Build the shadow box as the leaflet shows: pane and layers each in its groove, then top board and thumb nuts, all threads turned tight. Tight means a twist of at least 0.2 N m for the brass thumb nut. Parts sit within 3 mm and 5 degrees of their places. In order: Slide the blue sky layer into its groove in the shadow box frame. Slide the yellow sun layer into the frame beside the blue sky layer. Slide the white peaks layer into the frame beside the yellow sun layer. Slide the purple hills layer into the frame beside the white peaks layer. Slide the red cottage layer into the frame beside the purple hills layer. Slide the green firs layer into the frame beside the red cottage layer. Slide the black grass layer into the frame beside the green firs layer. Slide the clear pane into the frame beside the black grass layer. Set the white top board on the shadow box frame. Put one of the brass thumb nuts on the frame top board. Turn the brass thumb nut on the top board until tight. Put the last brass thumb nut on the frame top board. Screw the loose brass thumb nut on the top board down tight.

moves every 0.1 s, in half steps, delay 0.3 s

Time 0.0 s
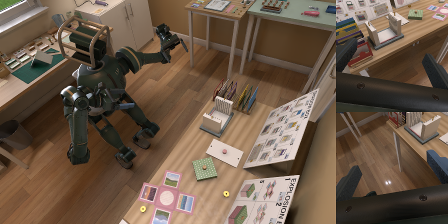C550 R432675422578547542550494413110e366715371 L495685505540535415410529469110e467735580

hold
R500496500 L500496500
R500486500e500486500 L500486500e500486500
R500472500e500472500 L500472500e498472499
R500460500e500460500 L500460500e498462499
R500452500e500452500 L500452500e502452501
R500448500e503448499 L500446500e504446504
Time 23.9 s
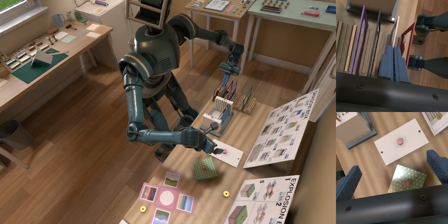C550 R525706372544582537564500423110e442695385 L558723478466584458418496558001e569701571

L495396488499500497500
L489410463499500497500
L483430436499500497500
L479464413502500496500
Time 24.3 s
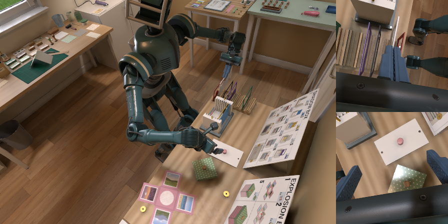C550 R525706372544582537564500423110e442695385 L557703478468585457418499558001e575694564

L475490398504500497500e504490390
L474504395504500497500
L474508395
L474508395501500498500
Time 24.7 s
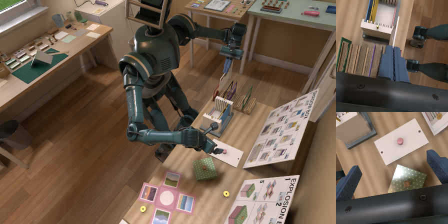C550 R524706372544582536564500423110e442695385 L553691462470586458418500558001e578688542

L477510399502500496500
L480508416
L486506439501500498500
L494504468
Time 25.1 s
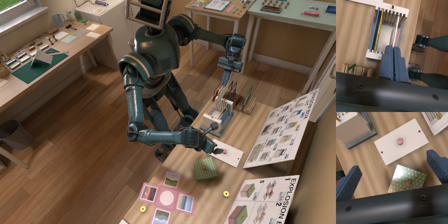C550 R525706372544582536564500423110e442695385 L547692440471587460419500558001e574684521

hold
hold
hold
hold
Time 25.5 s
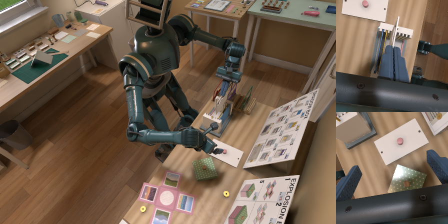C550 R524706372544582537564500423110e442695385 L544693429473588461419500558001e571682514

hold
hold
L499514497
L498528495
L498532495
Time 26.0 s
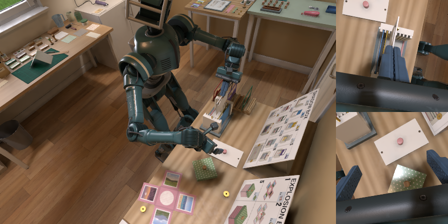C550 R524706372544582537564500423110e442695385 L545693429473588461419501558001e572682514

L499532497
L500532500497498501500
L501534503495498502500
L504542506493500505500
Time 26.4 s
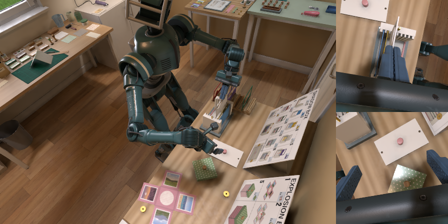C550 R524706372544582537564500423110e442695385 L544699428473588461419501558001e571686515

L505554507492500507500e495548533
L505564507494500504500e490548529
L503568504
L500558500
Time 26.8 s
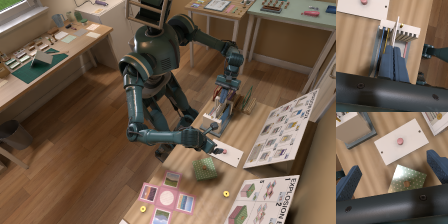C550 R525706372544582537564500423110e442695385 L545709429470585456418500557001e571694520

L500542500500500500517
L500520500
L500506500
hold
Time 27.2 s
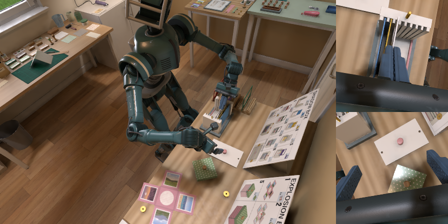C550 R525706372544582537564500423110e442695385 L545721429469584455418501558001e569700524

hold
hold
hold
L501478503
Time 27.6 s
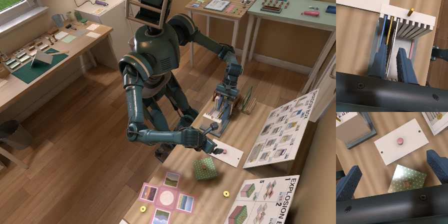C550 R524706372544582537564500423110e442695385 L545722429469584455418501558018e569701524

L504460509
L520464535
L536476563498500499500
L544492581
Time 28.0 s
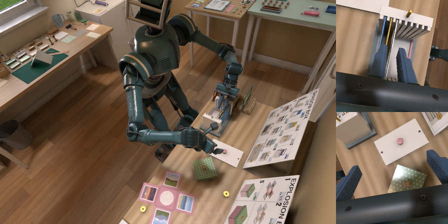C550 R524706372544582537564500423110e442695385 L545718430469584455418501558018e570699524

L547502584498500499500
L549506585
L549506585497500501500
L547506584
